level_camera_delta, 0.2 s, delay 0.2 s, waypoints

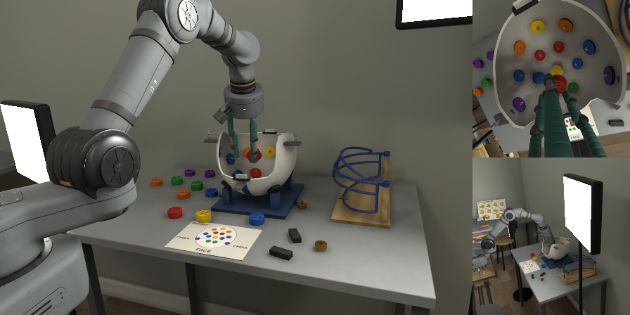R 14 278 968, 1 94 34, 100 0 -3, 48. Base. Camera 437, -2 29 96, 100 7 0

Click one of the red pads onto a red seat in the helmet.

R540550560506503495495 B500500501
